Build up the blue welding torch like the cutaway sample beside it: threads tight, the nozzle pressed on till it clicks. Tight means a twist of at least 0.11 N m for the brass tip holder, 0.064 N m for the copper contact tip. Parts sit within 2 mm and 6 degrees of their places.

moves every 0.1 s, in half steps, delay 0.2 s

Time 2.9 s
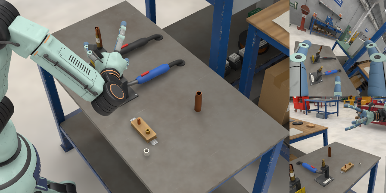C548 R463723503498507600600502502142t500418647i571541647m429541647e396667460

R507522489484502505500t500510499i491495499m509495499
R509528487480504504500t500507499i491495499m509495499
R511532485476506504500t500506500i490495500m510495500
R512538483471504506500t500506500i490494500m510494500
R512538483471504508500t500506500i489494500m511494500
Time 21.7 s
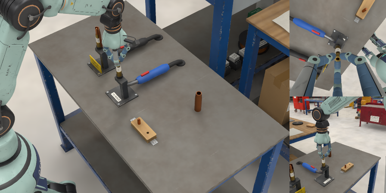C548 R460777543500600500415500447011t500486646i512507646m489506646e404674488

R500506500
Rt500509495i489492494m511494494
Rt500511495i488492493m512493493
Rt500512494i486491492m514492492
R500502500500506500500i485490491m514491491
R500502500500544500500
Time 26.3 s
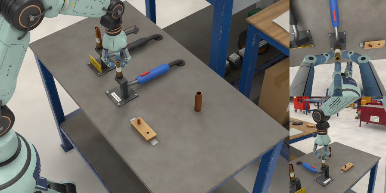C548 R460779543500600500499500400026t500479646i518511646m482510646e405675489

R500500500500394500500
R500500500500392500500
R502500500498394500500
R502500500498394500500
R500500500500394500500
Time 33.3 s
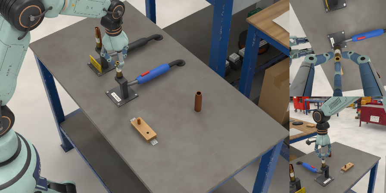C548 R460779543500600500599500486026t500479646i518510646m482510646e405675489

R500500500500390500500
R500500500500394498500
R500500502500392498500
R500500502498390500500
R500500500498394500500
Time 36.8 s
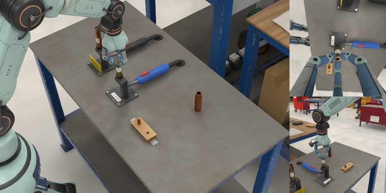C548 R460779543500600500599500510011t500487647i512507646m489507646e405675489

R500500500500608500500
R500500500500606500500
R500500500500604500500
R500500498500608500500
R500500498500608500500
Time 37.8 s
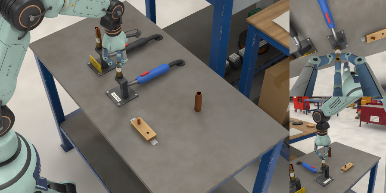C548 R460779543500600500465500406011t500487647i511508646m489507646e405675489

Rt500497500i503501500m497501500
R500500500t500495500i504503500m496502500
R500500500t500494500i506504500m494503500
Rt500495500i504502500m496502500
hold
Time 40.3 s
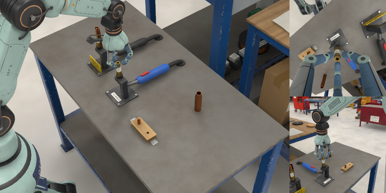C548 R460779543500600500546500589026t500479646i518510647m482510646e405675489

R498500502500390498500
R498500500498392500500
R500500500498392500500
R500500500500394500500
R498500500500392498500t500504500i496497500m504498500
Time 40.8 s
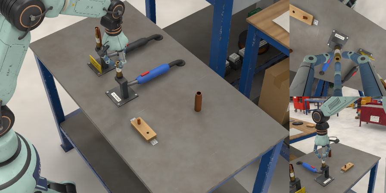C548 R460779543500600500440500580026t500479646i518510647m482510646e405675489

R498500498500392498500
R500500498500402500500i495497500
R500500500500438500500t500504500i495498500m504498500
Ri495498500m504498501
R500500500500500500500t500504501i497499500
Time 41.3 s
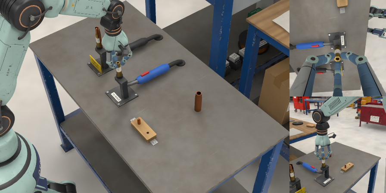C548 R460779543500600500400500498017t500483646i514508647m485508646e405675489

R500500500500510500500t500499500i500500499m505497500
R500500500500548500500t500502499i495497498m504498498
R500502500500586500500t500507496i489494494m509494494
R500502500500604500500t500511495i485492492m512492492
R502500500500606502500t500512494i484492491m513491491
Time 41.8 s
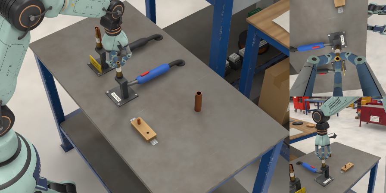C548 R460779543500600500402500520013t500484647i513507647m489507647e405675489

R502500500500606502500t500512494i483491490m515491490
R502500500500606500500t500512494m516490490
R502500500502608500500
R500498500502608500500t500512494m515490490
R500498500500608500500
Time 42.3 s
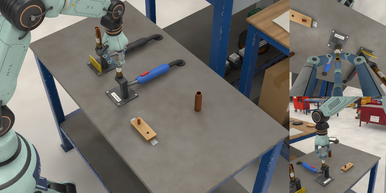C548 R460780543500600500464500593011t500486646i512506647m489507646e405675489

R502500500500606502500
R500500498502606502500
R500500498500606500500
R500500498500606500500
R500498498500606500500
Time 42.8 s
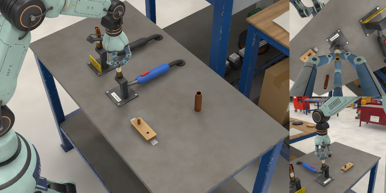C548 R460780543500600500561500579011t500486646i512506647m489506646e405675489

R500500498500608500500
R500500500502608500500
R500498498502606500500
R500500498500608502500
R498500500500608502500
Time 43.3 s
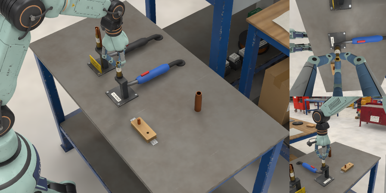C548 R460780543500600500600500490011t500486646i512506647m489506646e405675489

R498498500500608500500
R498500500500606500500
R498500500500608500500
R498500500502608500500
R498500500502606500500
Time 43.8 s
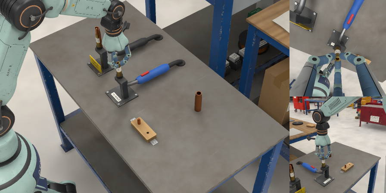C548 R460780543500600500543500410011t500486646i512506647m489506646e405675489

R500500500500608500500
R500500502500600500500t500510495i487494493m511492493
R500498502500564500500t500503499i495498498m504497498
R500498500500524500500t500499500i501500500m499500500
R500500500500506500500t500497500i503501500m498501500
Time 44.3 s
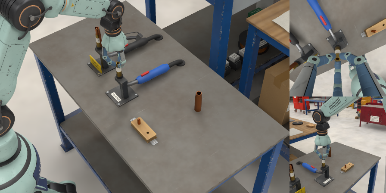C548 R460780543500600500452500412011t500486646i512506647m489506646e405675489

Rt500495500i504502500m496502500
Rt500493500i506504500m494504500
Rt500497500i505503500m495503500
Rt500499500i503502500
R500500500500492500500
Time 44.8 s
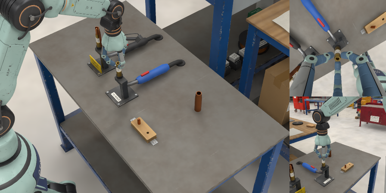C548 R460780543500600500447500415023t500479646i517509647m484510647e405675489

R500500500500454500500
R500500500500414500500i499500500
R500500500500396500500
R500500498500392500500
R502500498498392500500
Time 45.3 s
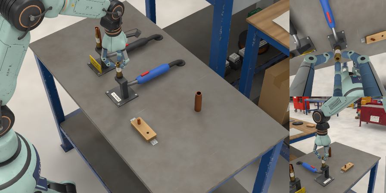C548 R460780543500600500479500402026t500479646i519510647m482511647e405675489

R502500500498392498500
R500500502500390500500
R500500500500392500500
R502500500500394500500
R500500500500392500500
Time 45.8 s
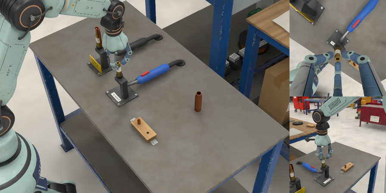C548 R460780543500600500573500431026t500479646i518510647m482511647e405675489

R500500500500390500500
R500500502500392498500
R500500502500392498500
R500500500498394500500
R500500500498392500500
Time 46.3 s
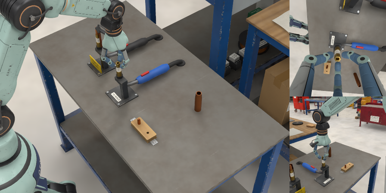C548 R460780543500600500593500536026t500479646i518510647m482511647e405675489

R500500502500392500500
R500500502500392500500
R500500500500392498500
R500500500500392498500
R500500500498392500500
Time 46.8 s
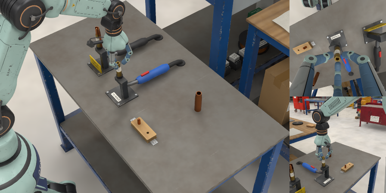C548 R460780543500600500518500598026t500479646i518510647m482511647e405675489

R500500500498392500500
R498500500500392500500
R498500500500392498500
R500500500500394498500t500505500i495497500m504497500
R500500500498394500500
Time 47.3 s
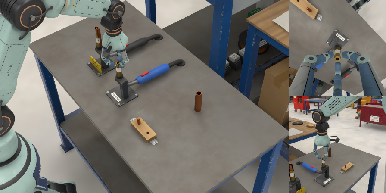C548 R460780543500600500425500566026t500479646i518510647m482511647e405675489

R500500500498400500500t500505500i495497500m505497500
R498500500500438500500t500505500i494497499m505497500
Rt500505500i497498499m505497500
R500500500500500500500t500500499i499499499m505497500
R500500500500512500500t500505498i493496497m506497497
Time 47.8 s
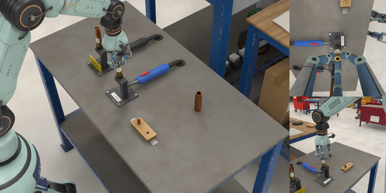C548 R460780543500600500400500495015t500484647i513508647m487508647e405675489

R500500500500548500500t500514493i482489489m516491489
R500500500500588500500t500520489i475486483m522487483
R502500500500606500500t500520489i475486482m523486483
R502500500502608500500t500522487i473485480m525485481
R500498500502610500500t500524486i470483477m527483478
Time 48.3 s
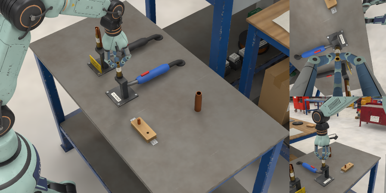C548 R460780543500600500404500530010t500486647i512506647m490506646e405675489

R500498500500608502500t500525485i469482475m528483476
R500498500500608502500
R500498500500608500500
R500498500500608500500
R500498498502610500500
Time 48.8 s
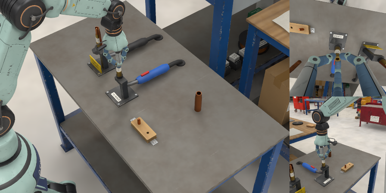C548 R460780543500600500487500599009t500486646i511506646m490506646e405675489

R500498498502610500500
R500498500500608500500
R500498500500610502500
R500498498502610500500
R500498498502610500500
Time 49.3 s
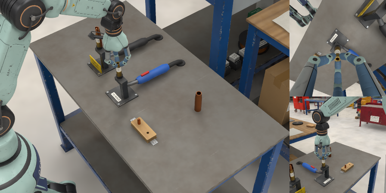C548 R460780543500600500578500563009t500487646i511506646m490506646e405675489

R500498500500610500500
R500498500500610502500
R500498500502608500500
R498498500502610500500
R498498500500608500500
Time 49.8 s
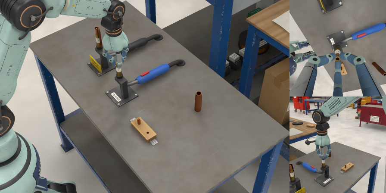C548 R460780543500600500593500465009t500487646i511506646m490506646e405675489

R500498500500592500500m528481476
R500498500500576500500t500522487i472485479m525482480
R500498500500562500500t500519490i475488483m520484484
R500498500500554500500t500521488i472487480m523482481
R500498500500546500500t500523486i469486476m525480478
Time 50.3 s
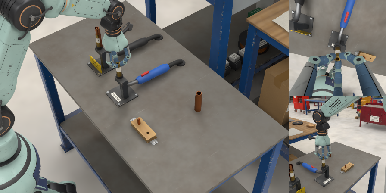C548 R460780543500600500539500408010t500486646i512505647m491507646e405675489

R500500500500540500500t500525485i467486475m525479477
R500500500500536500500
R502498500500532500500i466488475
R502498500500528500500t501525485i465489475m522477478
R502498500500526500500
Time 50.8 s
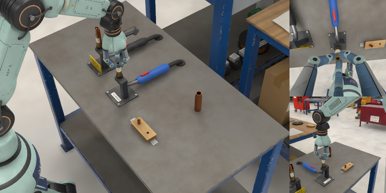C548 R459780543500600500495500400010t500486646i514503647m493509645e405675489

R502498498500524500500t501524484i463491474m520475478
R504498498500522500500
R504498498500514500500t501525484i462492474m519474478
Rt501524485m519473478
Rt501524485i462493474
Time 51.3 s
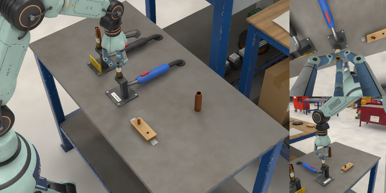C548 R459780543500600500473500404010t500487646i515502647m494509645e405675489

Rt502524485m518472478
Rt501519489i469491480m517479483
R502498498500500500500t500507497i489497495m506493496
R502498498500498500500t500499500i501500500m499501500
R504498498500496500500t500497500i502502500m497502500
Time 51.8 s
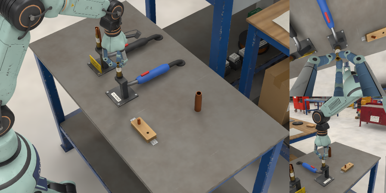C548 R459780543500600500473500404011t500486646i515502647m494509645e405675489

R504500498500488500500t500495500i503503500m496502500
R502500498500454500500t500494499i504506499m491502500
R500500500500418500500t500494499i502506499m490500500
R500500500500402500500t500498500m493499501
R500502500500398500500i499502500
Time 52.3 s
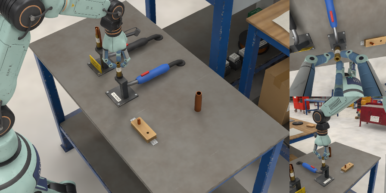C548 R460780543500600500498500400023t500479646i519507647m487512646e405675489

R500500500498398500500
R500500500498398498500t500501500
R502500500500396500500i500501500
R502500500500398500500
R500500500500400500500
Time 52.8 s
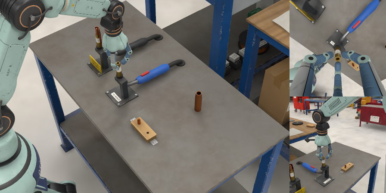C548 R460780543500600500582500442026t500479646i518510646m482511647e405675489

R500500500500398500500
R500500500500398500500
R500500502500400498500
R500500502500398498500
R500500502498396500500
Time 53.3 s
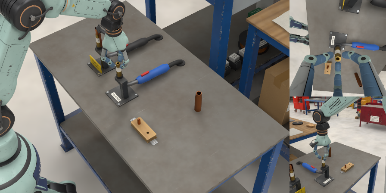C548 R460780543500600500594500534027t500479646i518511646m482511647e405675489

R500500500498398500500
R500500500500398500500
R500500500500396500500
R500500502500398498500
R500500502500398498500
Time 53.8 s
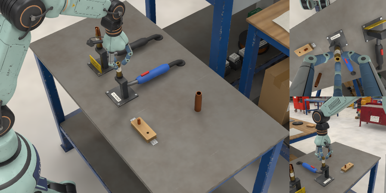C548 R460780543500600500525500597027t500479646i518511646m482511647e405675489

R498496500498406500500
R498480500498436500500
R500466496500466500500
R508472481500476500500
R517488461500474500500
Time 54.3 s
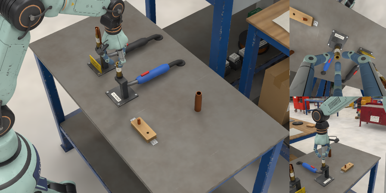C548 R460777543500600500449500586027t500479646i518511646m482511647e405675489

R525516444500470500500
R530540430500468500500
R533550423500468500500
R533552421498468498500
R533550425498470498500
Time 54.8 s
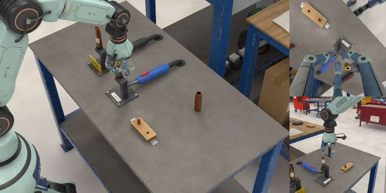C548 R466780529499600500428499569027t500479646i518511646m482511647e405673484

R533548425498470498500
R533550423500468500500
R531552424500468500500
R525552438498470498500
R518550457498474498500
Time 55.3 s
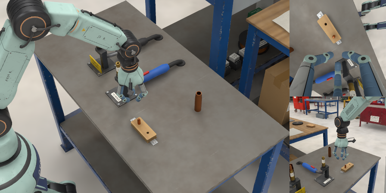C548 R475794508499600501411499545027t500479646i518511646m482511647e412676480

R510542479498482500500
R505532492498488500500
R502518498500494498500
hold
R498500500500500500500
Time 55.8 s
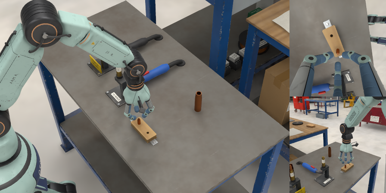C548 R478805500500600500404500528027t500479646i518511646m482511647e419681478

hold
hold
R500508502
R498518504
R498528502
R500534500t500504500i496498500m505497500
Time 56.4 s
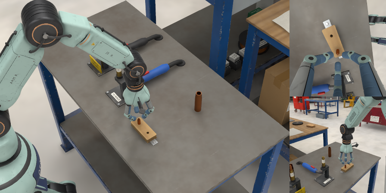C548 R478806500500600500404500527027t500479646i518511646m482511647e420681479

R500532500
R500526500t500504500i496498500
R500516500t500504500i496498500m505497499
R500508500t500504500i496498500m505497499
Rt500504500i496497500m504497500
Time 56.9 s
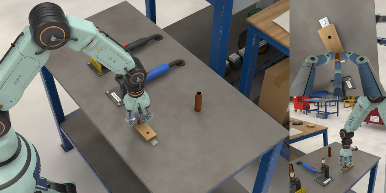C548 R478814500500600500404500527018t500483646i515509646m486508647e424685480

Rt500504500i496497500m504497500
Rt500499500i496497500m499500500
Rt500502499i498499499m502498499
Rt500506497i493496496m508495496
Rt500509496i491495494m511494494
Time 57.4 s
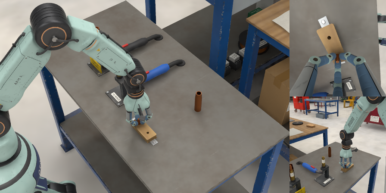C548 R478815500500600500404500527010t500486647i511506647m490506647e424685480

R500496500500498500500
R500478500500492500500
R500460504500486500500
R492448517500480500500
R485440535500476500500
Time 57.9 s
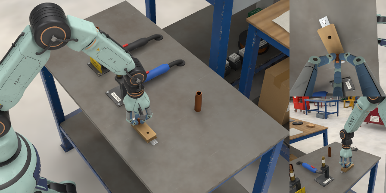C548 R478813500500600500403500525007t500487646i510506646m491505646e423684480

R477436552500472500500
R472434566500468500500
R468432571500466500500
R468432571500466502500t500509496i491494495m510494494
R470432572500466502500t500508496i492494495
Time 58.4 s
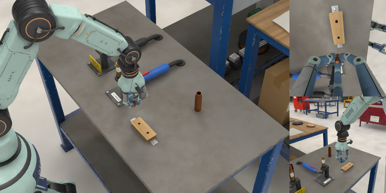C548 R473797511501600500400501501007t500487646i510506646m491505646e413677481

R470432572500466500500t500509495i490494494m511493493
R470432572500466500500t500510495i489493493m512492492
R470434570502466502500m513492492
R472442564502468502500
R477458554500472500500i489492493
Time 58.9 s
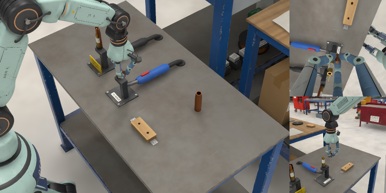C548 R466780529501600499404501472007t500487646i510506646m491505646e404673484

R487486533500480500500t500509496i491494495m511493494
R495510514502486500500t500507497i493495496m509495495
R500512504
R500506500
hold
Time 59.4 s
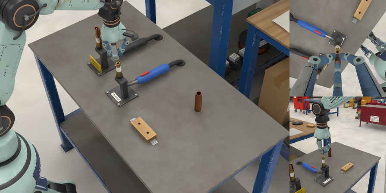C548 R460769543501600500414500448007t500487646i510506646m491505646e402673486

hold
R500506500
R500514500
R500516500
R500512500
